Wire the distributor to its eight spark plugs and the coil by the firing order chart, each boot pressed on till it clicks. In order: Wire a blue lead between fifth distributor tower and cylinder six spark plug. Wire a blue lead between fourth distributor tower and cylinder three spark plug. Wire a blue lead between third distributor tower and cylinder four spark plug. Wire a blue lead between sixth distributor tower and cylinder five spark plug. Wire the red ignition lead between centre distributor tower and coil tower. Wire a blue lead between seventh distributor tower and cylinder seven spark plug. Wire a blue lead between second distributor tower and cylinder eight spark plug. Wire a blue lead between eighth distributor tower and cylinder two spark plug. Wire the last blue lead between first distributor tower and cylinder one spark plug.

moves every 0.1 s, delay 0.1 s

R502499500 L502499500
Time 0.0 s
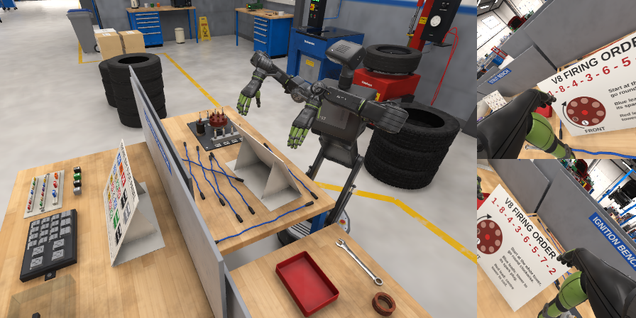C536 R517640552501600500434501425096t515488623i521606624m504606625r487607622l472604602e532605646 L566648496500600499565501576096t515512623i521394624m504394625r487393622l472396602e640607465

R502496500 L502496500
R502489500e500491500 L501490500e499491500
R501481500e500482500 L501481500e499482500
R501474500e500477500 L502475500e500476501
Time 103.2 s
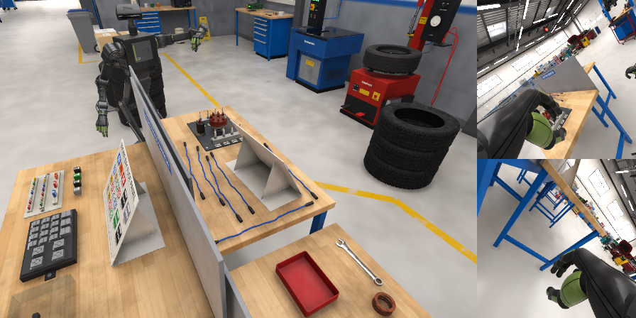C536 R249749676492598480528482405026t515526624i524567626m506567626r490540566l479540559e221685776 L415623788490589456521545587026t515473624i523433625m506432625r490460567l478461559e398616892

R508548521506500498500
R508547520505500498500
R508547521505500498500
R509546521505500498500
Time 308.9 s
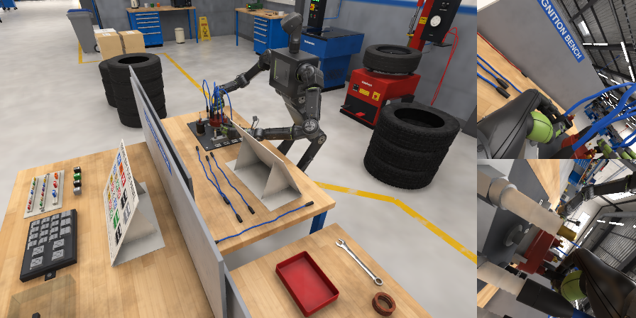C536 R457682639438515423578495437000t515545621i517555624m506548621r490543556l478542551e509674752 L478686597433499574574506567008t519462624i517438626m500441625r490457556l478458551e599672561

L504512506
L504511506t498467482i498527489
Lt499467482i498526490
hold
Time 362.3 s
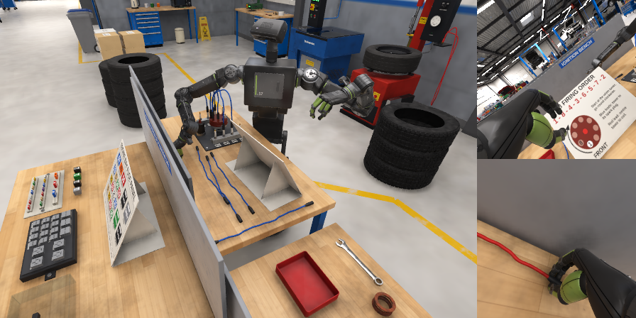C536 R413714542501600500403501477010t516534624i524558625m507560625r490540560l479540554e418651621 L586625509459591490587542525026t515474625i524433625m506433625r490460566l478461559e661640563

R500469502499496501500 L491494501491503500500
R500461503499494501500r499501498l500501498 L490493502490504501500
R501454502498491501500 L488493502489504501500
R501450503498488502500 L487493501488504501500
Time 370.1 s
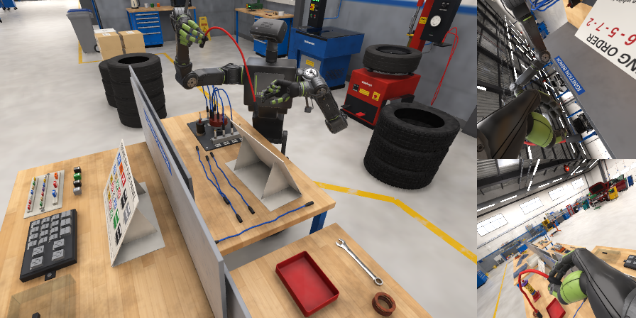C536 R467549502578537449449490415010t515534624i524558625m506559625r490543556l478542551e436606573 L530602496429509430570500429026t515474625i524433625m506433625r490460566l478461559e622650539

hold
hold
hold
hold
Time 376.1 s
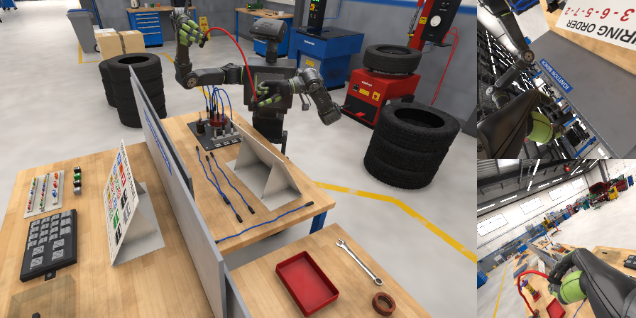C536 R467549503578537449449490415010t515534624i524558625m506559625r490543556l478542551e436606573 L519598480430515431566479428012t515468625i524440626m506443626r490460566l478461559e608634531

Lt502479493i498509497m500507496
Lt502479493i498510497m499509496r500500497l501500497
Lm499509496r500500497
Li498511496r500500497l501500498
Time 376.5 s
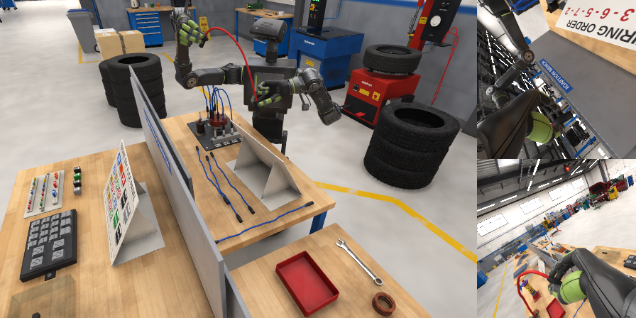C536 R467549503578537449449490415010t515534624i524558625m506559625r490543556l478542551e436606573 L519598480430515431566479428009t515465624i524440626m506442625r490460563l479461557e608634531

Lr500500497l500500498
Lr500500497l500500498
hold
Lr500499497l500499498
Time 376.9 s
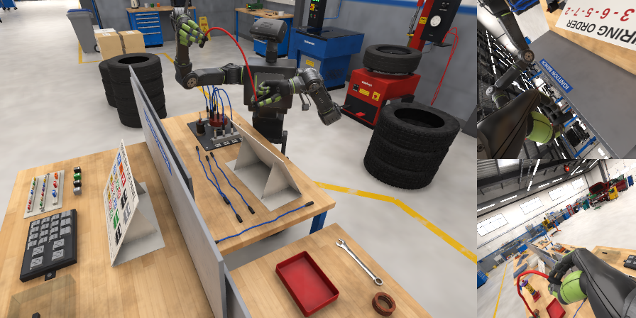C536 R467549503578537449449490415010t515534624i524558625m506559625r490543556l478542551e436606573 L519598480430515431566479428009t515465624i523440626m506443625r490460560l479461554e608634531

hold
Rt503519493i497490497m500490495 Lt501490497i500505498m500505498r500500499
Lt500499500i500501500m500501500r500501502l500501501
Lt500502500i500498500m500498500
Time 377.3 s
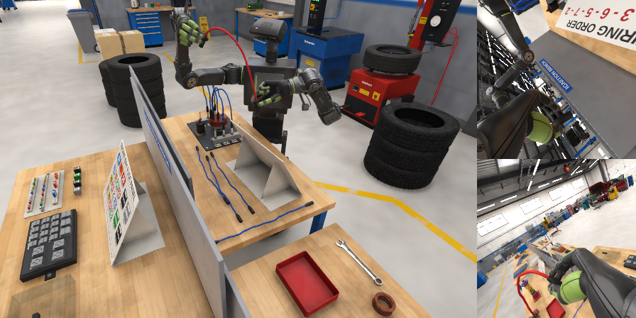C536 R467549503578537449449490415009t515534624i523558625m506559624r490543556l478542551e436606573 L519598480430515431566479428009t515465625i524440625m506442626r490460558l478460552e608634531

Lt500504500i499496500m500496500r500500501
Lt500506499i500494499m500492499r500500502l501500502
Ri499490496m500492496 Li500495500m500494500r500499504l501501502
Lt500502500i500499500l501501503
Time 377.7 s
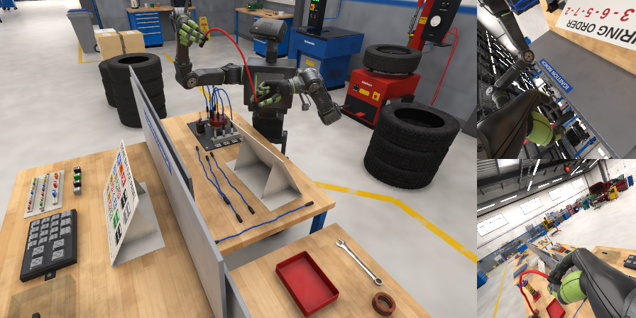C536 R467549503578537449449490415009t516534624i523558626m506558624r490543556l478542551e436606573 L519598480430515431566479428020t515471624i523435625m506436625r490460560l479461554e608634531

Li500501500r500499503l500500502
Lr500500502l500500502
Lr500500502l500500502
L503499502498500502500
L504500503495502506500r500500501l500500501
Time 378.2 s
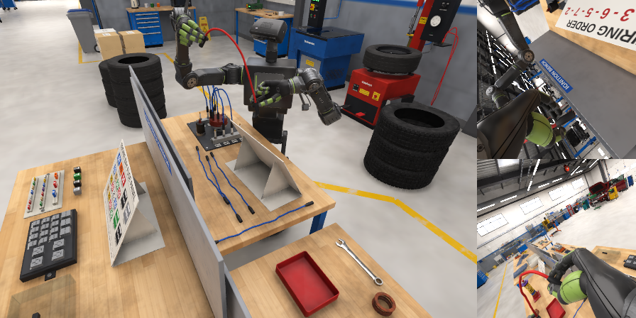C536 R467549503578537449449490415009t516534624i524558625m507559624r490543556l478542551e436605573 L519598480430515431566479428022t515472625i523435625m506434626r490460565l479462558e608634531

L504500502494502507500l500499501
hold
hold
hold
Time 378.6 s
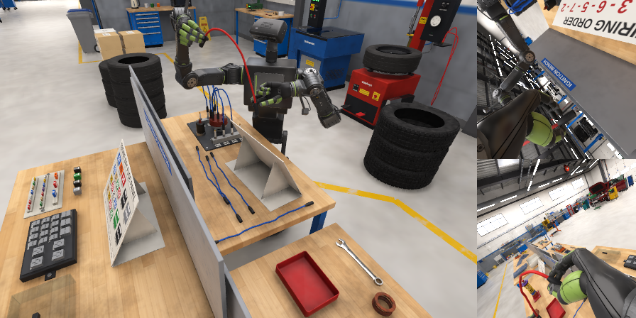C536 R467549502578537449449490415009t516534624i524558625m507559624r490543556l478542551e436606573 L520598480428506431566479428022t515472625i523435625m506434626r490460566l479461559e609639532

hold
hold
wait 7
Rt501520493i498491497m499492497
hold
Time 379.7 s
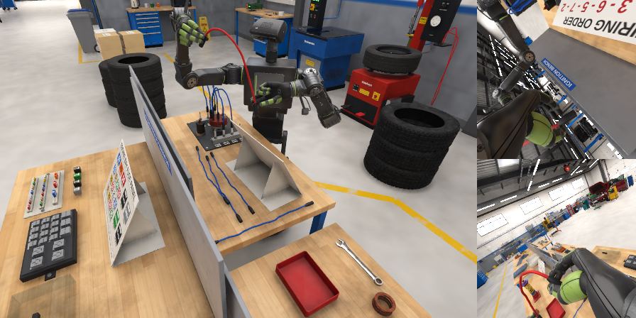C536 R467549503578537449449490415009t516534624i524558625m507559624r490543556l478542551e436605573 L520598480428506431566479428022t515472625i523435625m506434626r490460566l479461559e609639532

hold
hold
hold
hold
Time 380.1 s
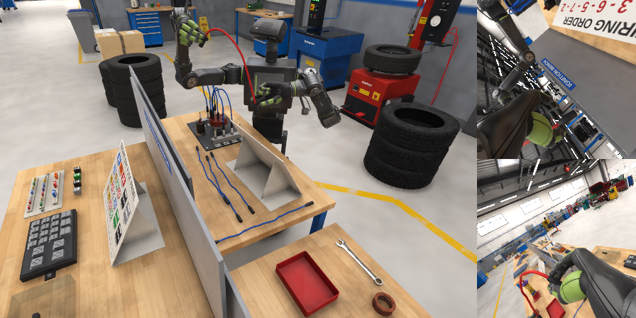C536 R467549502578537449449490415010t515534624i523558626m507559625r490543556l478542551e436606573 L520598480428506431566479428022t515472625i523435625m506434626r490460566l479461559e609639532

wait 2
L499501500
L497502499
L496503498
L497502498
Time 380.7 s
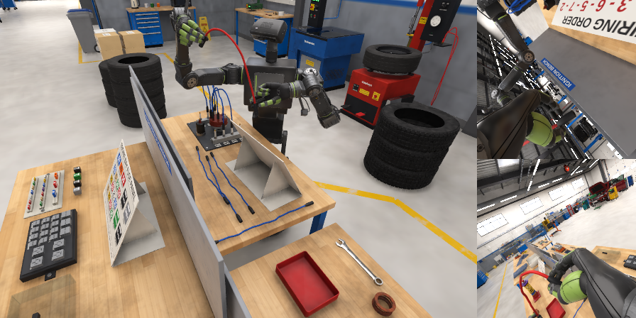C536 R467549503578537449449490415010t515534624i523558626m507559625r490543556l478542551e436606573 L519599480428506431566479428022t515472625i523435625m506434626r490460566l479461559e608639532

hold
hold
hold
hold
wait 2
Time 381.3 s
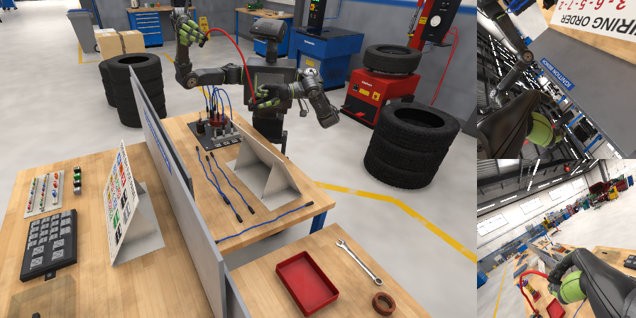C536 R467549502578537449449490415010t515534624i523558626m507559625r490543556l478542551e436605573 L518600479428506431566479428022t515472625i523435625m506434626r490460566l479461559e607639532

hold
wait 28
L502499502t500494500i500504500m500505500
L503500502
Lt500494500i500504500m500506500
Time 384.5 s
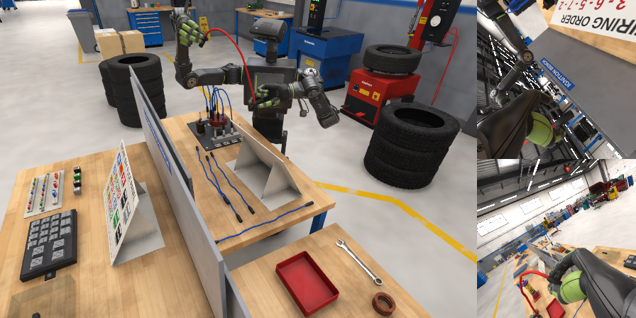C536 R467549503578537449449490415010t515534624i523558626m507559625r490543556l478542551e436605573 L518600479428506431566479428020t515471625i523436625m506435626r490460566l479461559e607639532

Lt500495500i500504500m500506500
Lt500499500i501500500m500506500
Lt500496499i500502500m500502499
Lt501488496i499505498m500504497r500500499l500500499
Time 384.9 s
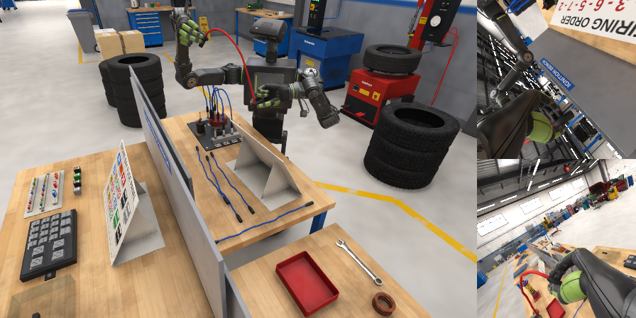C536 R467549503578537449449490415010t515534624i523558626m507559625r490543556l478542551e436605573 L518600479428506431566479428011t515467625i524439626m506442626r490460566l479461559e607639532

Lt502481493i498508497m500507496r500500497l501500497
Lt502479492i498509496m499509495
Li499510497r500500497l501499497
Lr500500497
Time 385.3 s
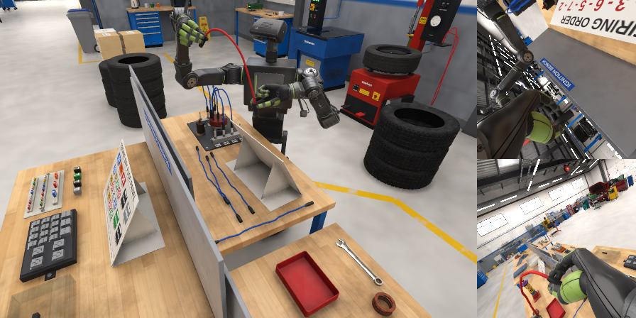C536 R467549503578537449449490415010t515534624i523558626m507559625r490543556l478542551e436605573 L518600479428506431566479428009t515464624i523439625m507442625r491460564l479461557e607639532

Lm500509496l500500498
Lr499500497l500500498
hold
Lr500499497l500499498
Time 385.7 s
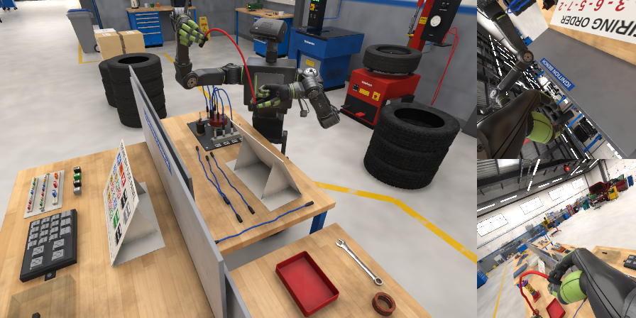C536 R467549503578537449449490415010t515534624i523558626m507559625r490543556l478542551e436605573 L518600479428506431566479428008t515464624i524439625m506442625r490460560l479460554e607639532

hold
hold
Lr499499499l500499498
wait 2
Lr500499499
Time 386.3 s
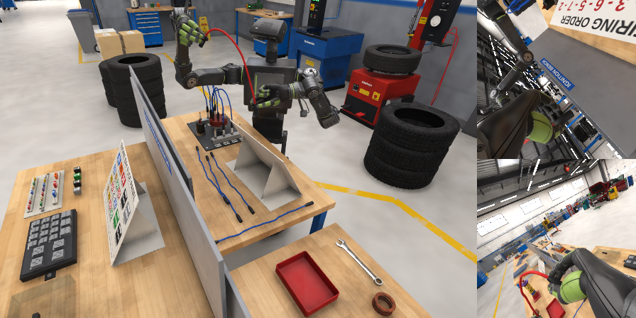C536 R467549503578537449449490415010t515534624i523558626m507559625r490543556l478542551e436605573 L518600479428506431566479428008t515464624i524439625m506442625r490458557l478458551e607639532

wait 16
Rt501519493i499491497
B499500498
B493501490
B484502477
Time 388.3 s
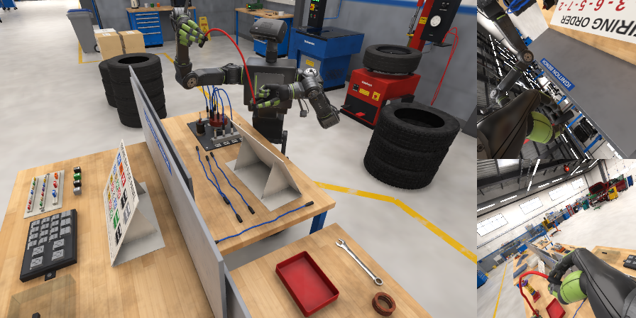C536 R467549503577537449448491415010t515534624i524558626m507559625r490543556l478542551e436605573 L518600479427506432566479428008t515464624i524439625m506442625r490458556l478458550e607639532

B474503463
B466504451
L501496507499500500500 B458505441
B453506433
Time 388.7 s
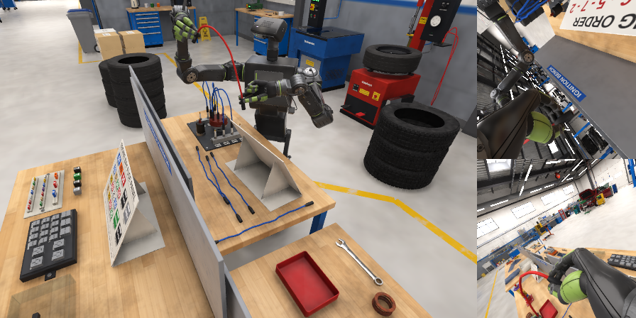C536 R458549520572538442441490420010t515534624i524558626m507559625r490543556l478542551e434605594 L506600492421506439559479422008t515464624i524439625m506442625r490458556l478458550e601639536

L502499501 B450507428
B448508424
B448508424
B450508426
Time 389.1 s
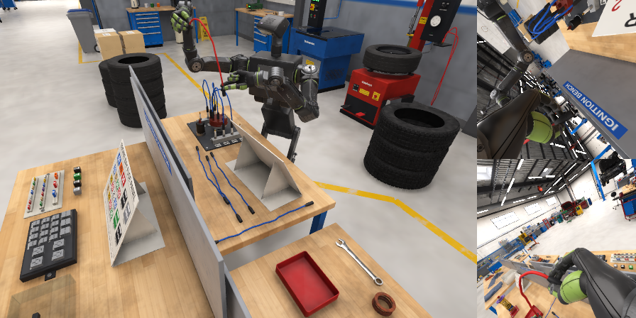C536 R444549568556537426423490437010t515534624i524558626m507559625r490543556l478542551e437605638 L484600529409506460538479410008t515464624i524439625m506442625r490458556l478458550e588639546

B454507432
B458506440
B464504449
B473503460
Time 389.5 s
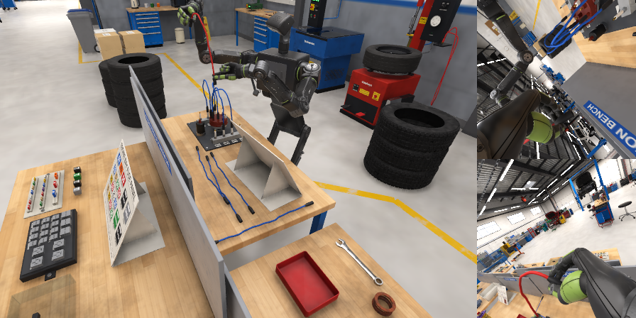C536 R441549608540537416412490453010t515534624i524558626m507559625r490543556l478542551e449605680 L473600562403506478520478404008t515464624i524439625m506442625r490458556l478458550e577639559

B482502473
B491501487
hold
hold
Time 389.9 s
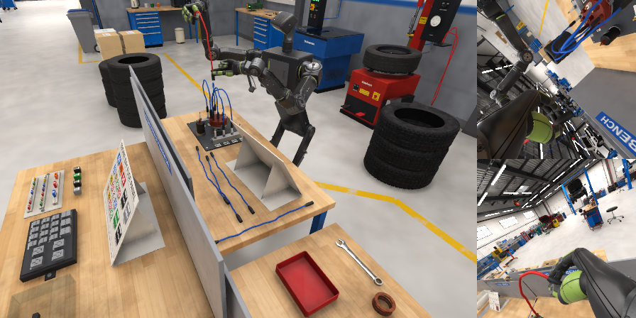C536 R442549622534537414409490459010t515534624i524558626m507559625r490543556l478542551e457606696 L471599574401506485513478403008t515464624i524439625m506442625r490458556l478458550e573639565

hold
hold
hold
hold
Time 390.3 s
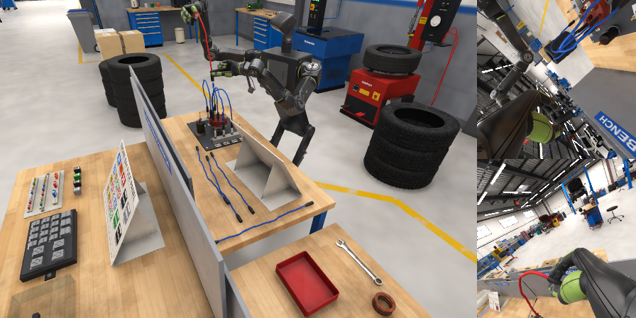C536 R441549620535537414409491459010t515534624i524558626m507559625r490543556l478542551e457606696 L470600573401506485513479403008t515464624i524439625m506442625r490458556l478458550e574639565

hold
hold
hold
hold
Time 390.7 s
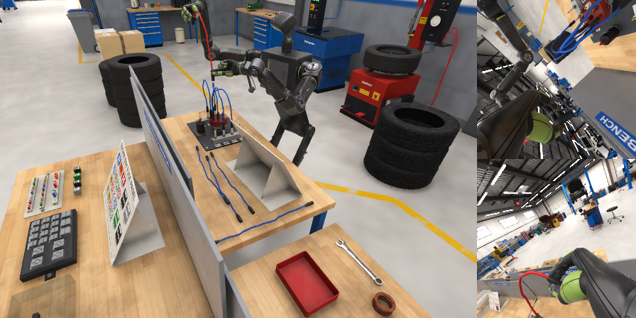C536 R442549621535537414409490459010t515534624i524558626m507559625r490543556l478542551e457605696 L470600573401506485513479403008t515464624i524439625m506442625r490458556l478458550e574639565

R503500501 L503499503
R503511500 L505501514501498501500
R502524498 L507505525502496501500
R501535496499499499500 L509507535502495501500
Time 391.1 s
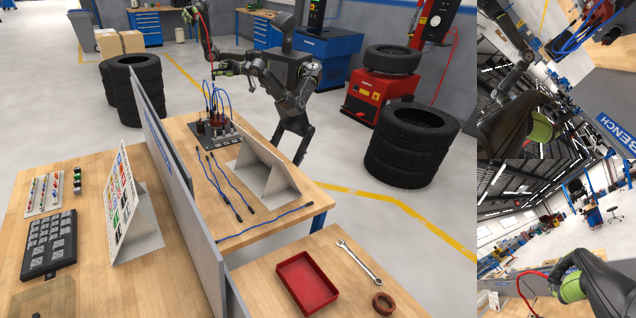C536 R442551621535537414409490459010t515534624i524558626m507559625r490543556l478542551e456607697 L471600575401505484515479403008t515464624i524439625m506442625r490458556l478458550e574641565

R501541496 L510509542502495501500
R501548495499499499500 L511511549503494501500
R501551494499499499500 L512511553503493502500
R501553494 L513511555503493502500
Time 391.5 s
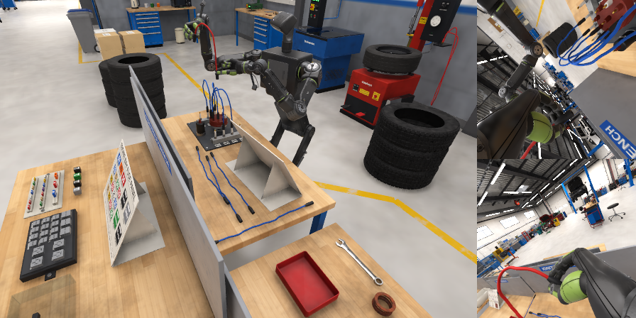C536 R442572618536536414410491458010t515534624i524558626m507560625r490543556l478542551e455624701 L475605595403505474525483404008t515464624i524439626m506442625r490458556l478458550e576647566

R501553494499499499500t503519493m498490496 L513512554503493502500e484522521
R501554493 L513514552503493502500e483520521
R501554494500498499500 L512518548503493502500e488510514
R500554495499497499500 L512525542503493501500e494505507
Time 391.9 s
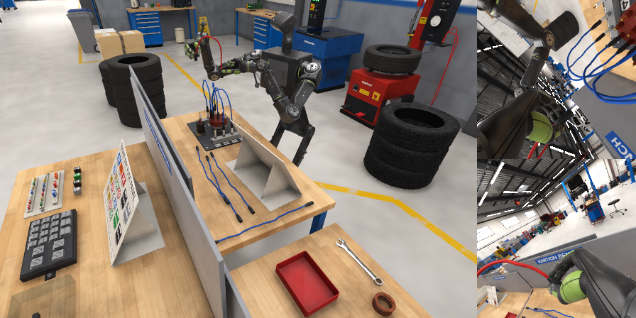C536 R442592616537534414410491458009t515534624i524558626m505559625r490543556l478542551e457642708 L479611615406503466534488407008t515464624i524439626m506442625r490458556l478458550e571655573

R498552497497497498500 L513530537503494501500e496512511
R495552501496495496500 L512537531503494502500e501529521
R491552505495493495500 L511542527503494502500e507541528
R487552509493492493500 L511545523502495501500e515543530
